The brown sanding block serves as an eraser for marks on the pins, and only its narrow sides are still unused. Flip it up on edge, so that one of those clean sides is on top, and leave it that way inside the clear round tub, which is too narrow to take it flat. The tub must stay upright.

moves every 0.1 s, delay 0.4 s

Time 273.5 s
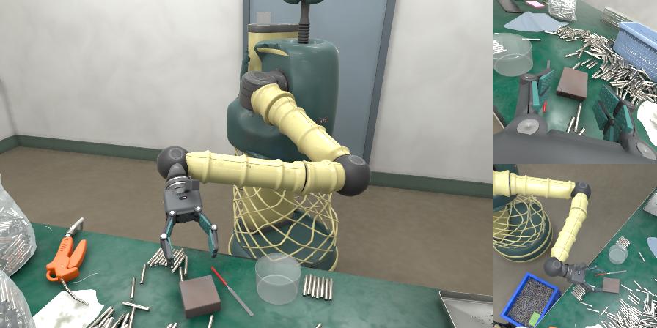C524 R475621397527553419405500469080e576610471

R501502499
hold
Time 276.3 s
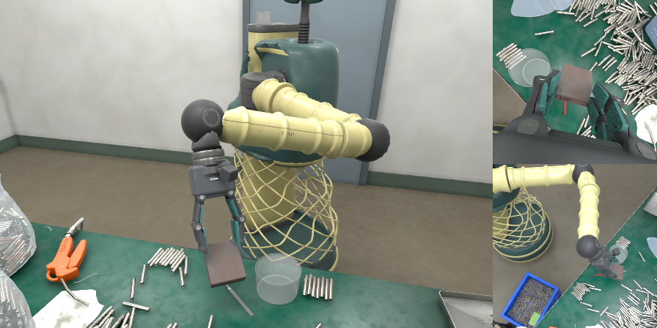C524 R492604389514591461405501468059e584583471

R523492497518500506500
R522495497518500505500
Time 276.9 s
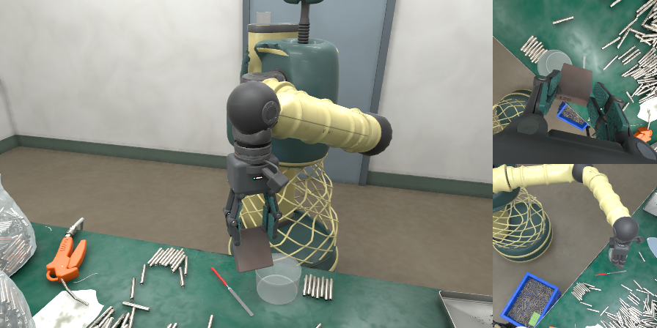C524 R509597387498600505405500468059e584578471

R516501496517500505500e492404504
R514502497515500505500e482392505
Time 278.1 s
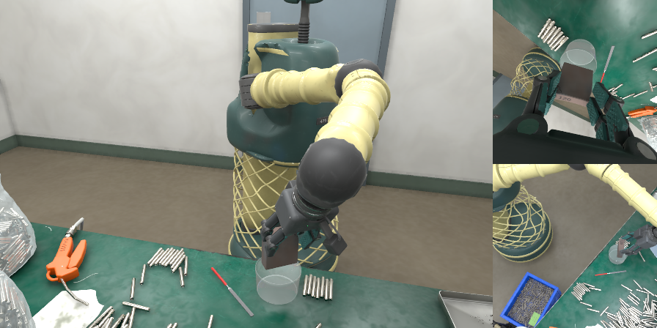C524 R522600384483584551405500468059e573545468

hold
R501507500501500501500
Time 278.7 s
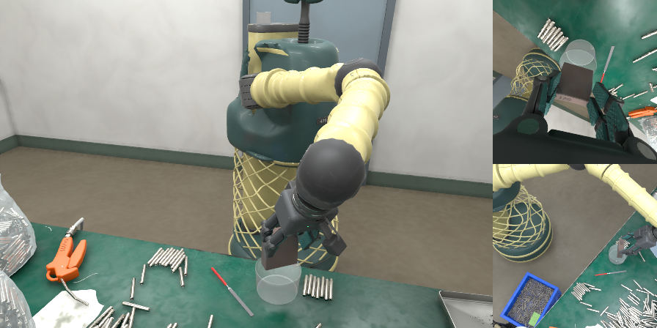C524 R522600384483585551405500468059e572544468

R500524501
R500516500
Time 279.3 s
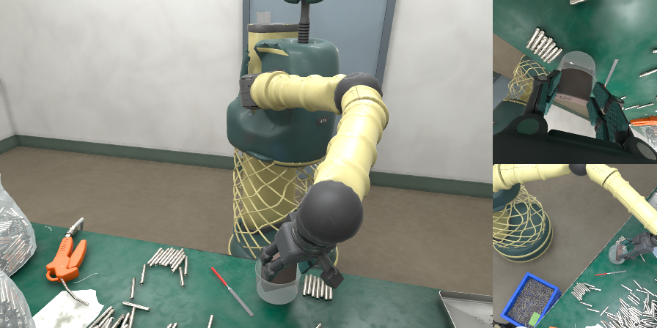C524 R522615383482583553405500468059e573553466

hold
R500500501500500500524
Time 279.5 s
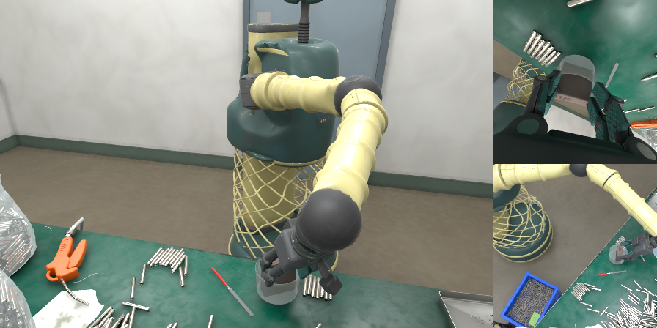C524 R522618383482583553405500468059e572554466

hold
hold
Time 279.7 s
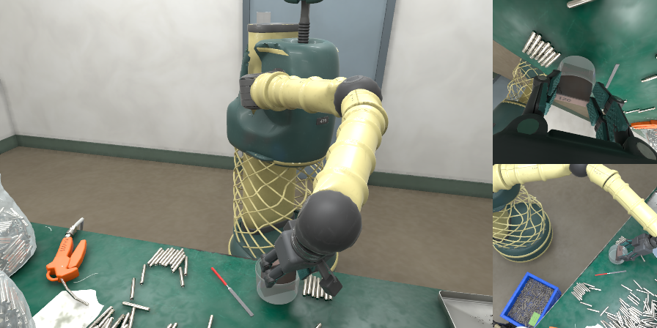C524 R522618383482583553405500468059e573554466

hold
R501498500
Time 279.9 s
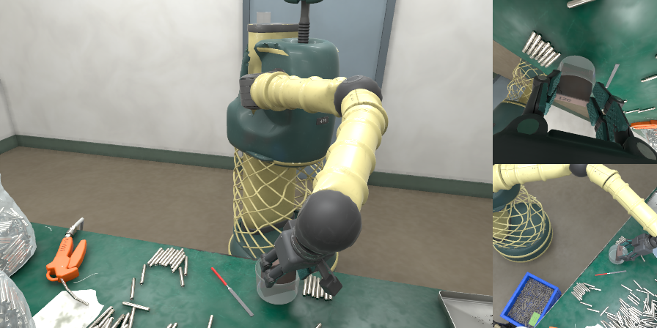C524 R522618383482583553405500468059e573554466

R501489498
R501479496
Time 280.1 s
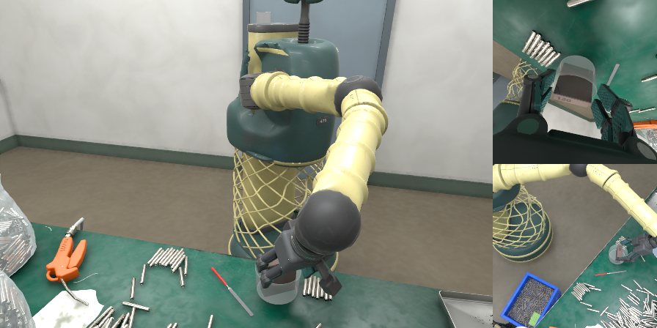C524 R522618383482583553405500468081e573554466

R502470494
R503465493
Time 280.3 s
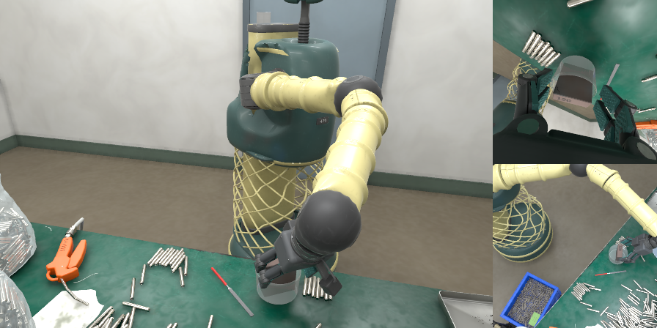C524 R522618383482583553405500468083e573554466

R503462492
R503462492
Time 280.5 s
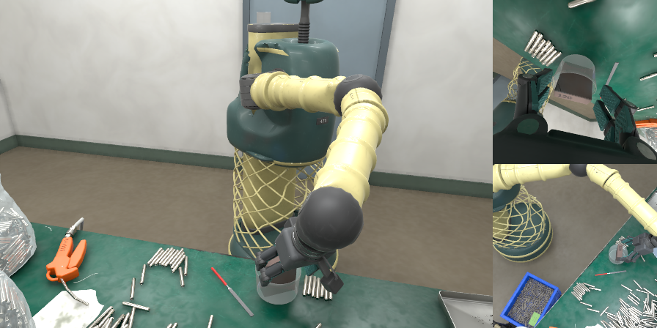C524 R522615383482583553405500468083e572553466

R503469494
R502477495
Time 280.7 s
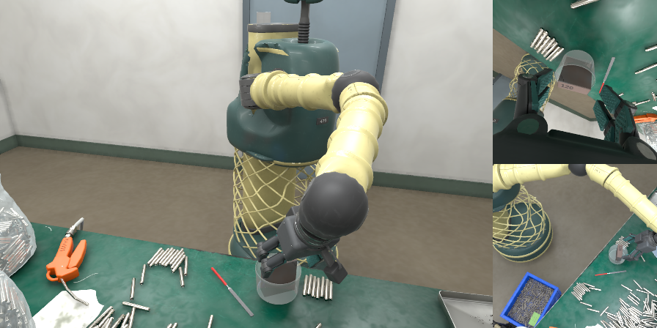C524 R523608381482583553405500468083e571551465

R501488497
hold
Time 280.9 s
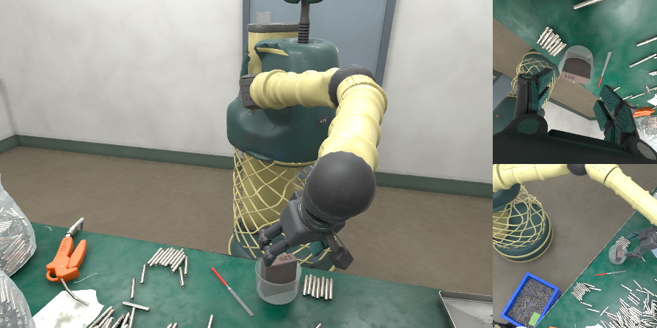C524 R524600379482583553405500468083e568547465

hold
hold
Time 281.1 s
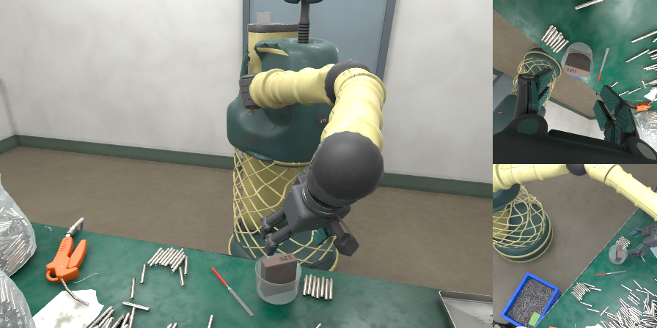C524 R524593378482583553405500468083e565544464

hold
hold
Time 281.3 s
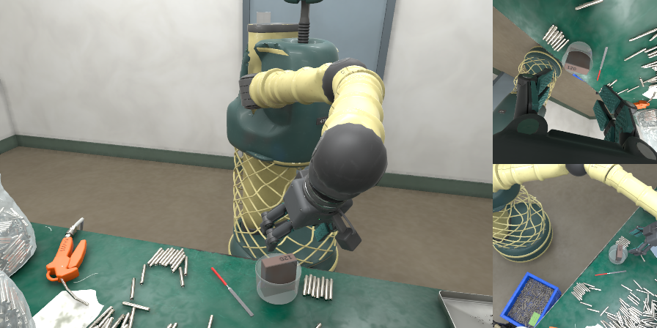C524 R524591377482583553405500468083e564543464

hold
hold
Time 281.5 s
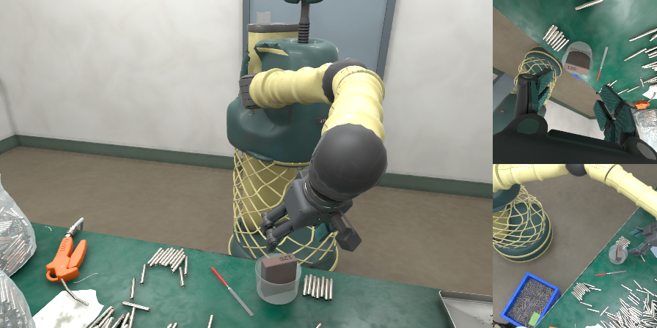C524 R524592377482583553405500468083e564543464

hold
hold
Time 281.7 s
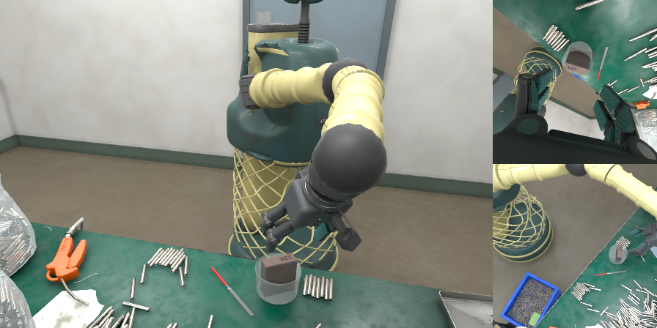C524 R524592377482583553405500468083e564543464

hold
hold
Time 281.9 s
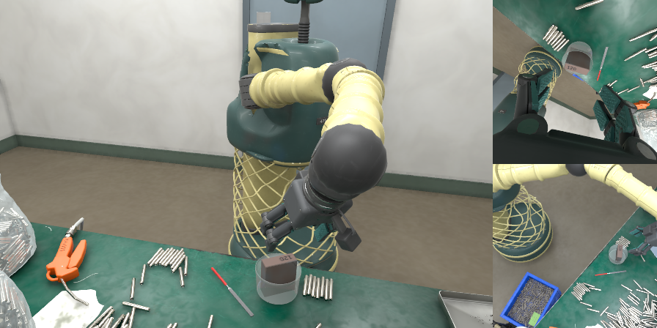C524 R524592377482583553405500468083e564543464

hold
hold
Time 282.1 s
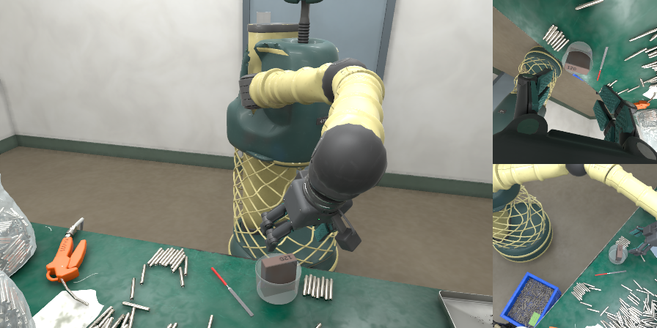C524 R524592377482583553405500468083e564543464

done
